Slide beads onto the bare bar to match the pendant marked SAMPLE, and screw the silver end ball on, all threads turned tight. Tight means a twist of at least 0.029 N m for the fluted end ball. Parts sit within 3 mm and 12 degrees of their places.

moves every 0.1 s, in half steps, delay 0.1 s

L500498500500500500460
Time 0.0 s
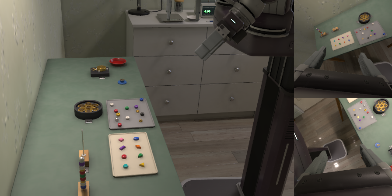C528 R535578555497590457401503514094e574469591 L538578460433573487524538589094e588471489

L494504495503496503460
L485514484510490507460
L474522472518484510469
R500498500 L467528459522478514500
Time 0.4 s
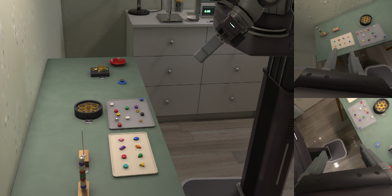C528 R535578555497590457401503514094e574469591 L535581456430571487516532593023e584474481

L464530454525476517500
L462532452526476518500
L464530454528476517500
L467528456526478516500
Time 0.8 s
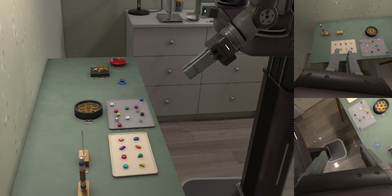C528 R535578555497590457401503514094e574469591 L526588446424564488496513599023e577484465

L473522465521482513500
L480516474515486511500
L489508485510492507500
hold
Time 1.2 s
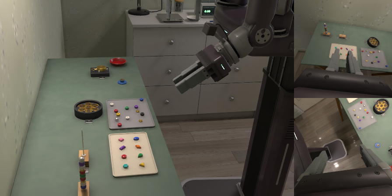C528 R535578554497590457401503514094e574469591 L522592439420559489486500599023e574490458

hold
hold
hold
hold
L500496503
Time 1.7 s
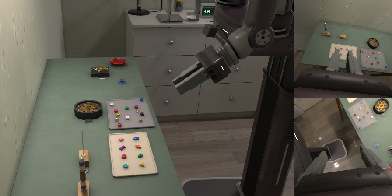C528 R535578555497590457401503514094e574469591 L522592439420559489486500599023e574490458

hold
hold
L500500506
L497506521500504500500
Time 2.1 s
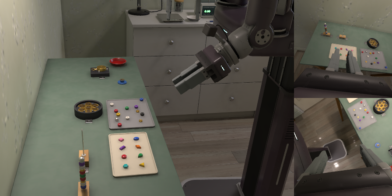C528 R535578555497590457401503514094e574469591 L522592439420559488486500599023e574490458

L489516542500510500500
L484528566499518499500
L480536582499522499500
Re499500499 L478540590500524497500e463534523
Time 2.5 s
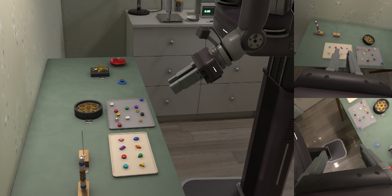C528 R535578555497590457401503514094e574469591 L518598452420560497497501600023e568495459

Re497500497 L478540593500526497500e468536538
Re497500497 L479540595500526497500e468536544
L479540595500526497500
L479540592500526497500
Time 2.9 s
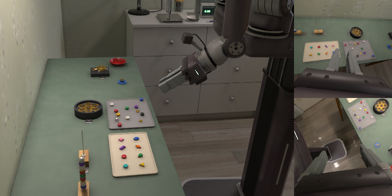C528 R535578555497590457401503514094e574468591 L513607472422562512516501599023e560503467

L479540592500526497500
L479542592500526497500
L479542595499526499500
L481542593499526499500
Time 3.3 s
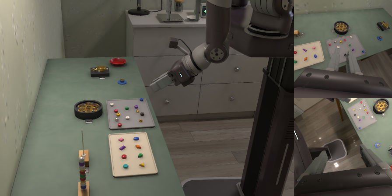C528 R535578555497590457401503514094e574468591 L507617492427563526534501594023e550511477

L481540590500524497500
L479540592500524497500
L478540590500526497500
L480546582500526497500
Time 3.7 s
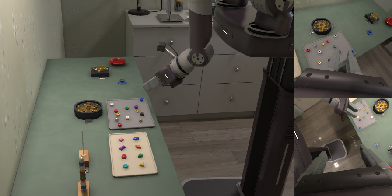C528 R535578555497590457401503514094e574468591 L502626512434565538551501586023e541520490

L482548567500524497500
L490542544500518497500
L494534522499512499500
L496518507
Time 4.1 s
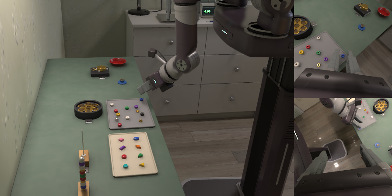C528 R535578555497590457401503514094e574468591 L499636522442567547562500578023e536528495

hold
hold
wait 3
L501498499
hold
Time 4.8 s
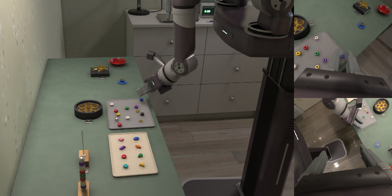C528 R535578555497590457401503514094e574468591 L498636522442566547563500578023e536529496

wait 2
L501500501
L499504504
L497506506e504508504
L498506509e507510504
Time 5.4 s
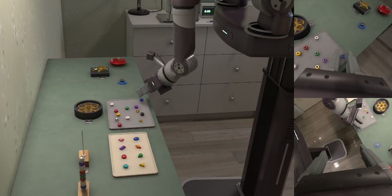C528 R535578555497590457401503514094e574468591 L498637523442566547563500578023e535530496

L498506509e506508505
Re501500501 L499506507e507508507
Re500498500 L497506506e509508505
L499506504e507510504
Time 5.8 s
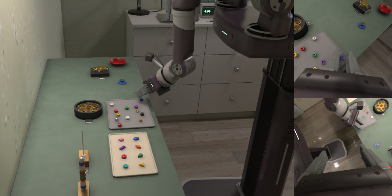C528 R535578555497590457401503514094e574469591 L497639524442566547563500578023e537532497

Re500500500 L499508504e506510503
Re500498500 L499508504e506512503
Re500496500 L502510504e506512503
Re500498500 L501510501e506512500
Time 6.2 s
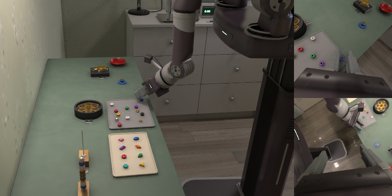C528 R535578555497590457401503514094e574469591 L496641525442566547563500578023e539534498

Re500498500 L501508501e506512500
Re500498500 L503508500e507510498
Re499500499 L503508500e507512498
L503498500
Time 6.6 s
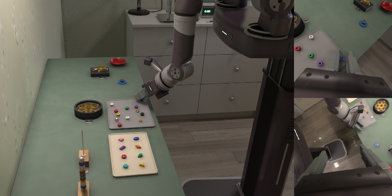C528 R535578555497590457401503514094e574469591 L496643526442566547563500578023e540536499

hold
hold
hold
hold
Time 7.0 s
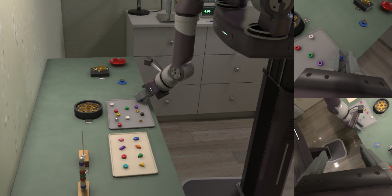C528 R535578555497590457401503514094e574469591 L496643525442566547563500578023e540536499

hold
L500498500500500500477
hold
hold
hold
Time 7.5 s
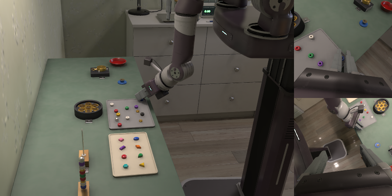C528 R535578555497590457401503514094e574469591 L496643525442566547563500578013e540536499

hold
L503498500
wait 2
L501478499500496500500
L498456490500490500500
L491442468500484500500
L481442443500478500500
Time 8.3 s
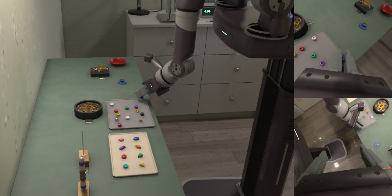C528 R535578555497590457401503514094e574469591 L496637524440567544559500581013e543528498

L473454422500476500500
L470466408500478500500
L471472404500478500500
L469472402499478501500
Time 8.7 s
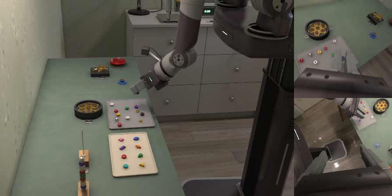C528 R535578555497590457401503514094e574469591 L491627506433566534545500589013e545521489

L469472402499478501500
L471472404500478500500
L471474404500476500500
L469474402499476501500
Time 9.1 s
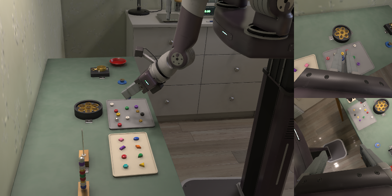C528 R535578555497590457401503514094e574469591 L484622485429566523530499595013e547518479

L471478401497478500500
L471480401499478499500
L469482400500476500500
L471486398499476501500
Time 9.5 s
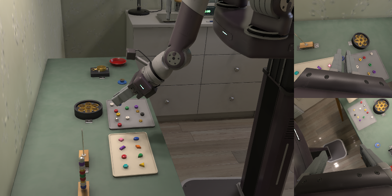C528 R535578555497590457401503514094e574469591 L479618466426566512516499599013e547516474

L471488398497478500500
L471488398497478500500
L470492405500478500500
L467494417500478500500
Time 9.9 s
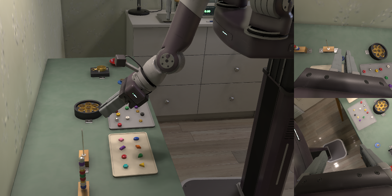C528 R535578555497590457401503514094e574469591 L472615442425566499498500600013e545519464

L465498444
L467500473
L480500493497498500500
hold
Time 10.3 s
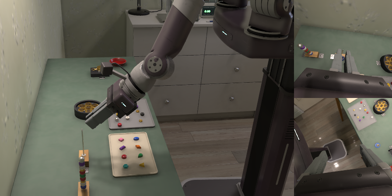C528 R535578554497590457401503514094e574469591 L465615431426567493490499600013e542522461

hold
hold
hold
hold
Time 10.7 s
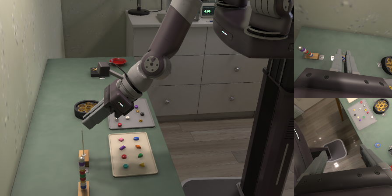C528 R535578555497590457401503514094e574469591 L465615431426567492490500599013e542522462

hold
L503498503
hold
hold
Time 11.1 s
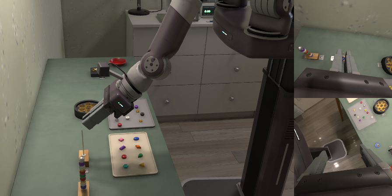C528 R535578555497590457401503514094e574469591 L465615431426567492490500599013e542522462

hold
L500498503
L496498502
L493498502
L490498502
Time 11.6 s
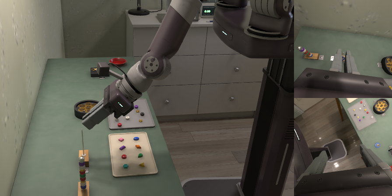C528 R535578555497590457401503514094e574469591 L464616431426567492490500599013e541523462

L490496502
L490496502
L490498502
L490498502
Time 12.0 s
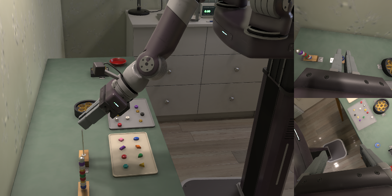C528 R535578555497590457401503514094e574469591 L462615431426567492490500599013e540523462

L493498502
L493498502
L493500502
L496504502
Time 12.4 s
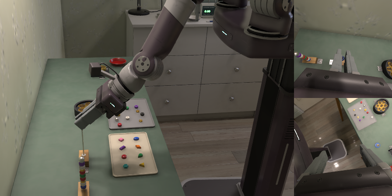C528 R535578555497590457401503514094e574469591 L459616431426567492490500599013e539524462

L499508501
L500508503
L503508503
L503504503
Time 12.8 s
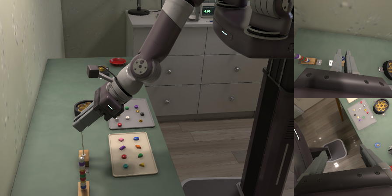C528 R535578554497590457401503514094e574469591 L458618431426567492490500599013e538527462

hold
hold
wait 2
L501514501
L501532501
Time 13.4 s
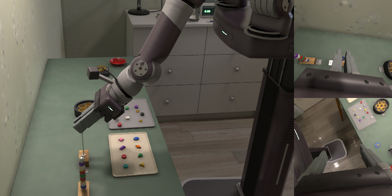C528 R535578555497590457401503514094e574469591 L458619431426567492490500599013e538528462

L501540501
L501542501
L501542501
L503542503
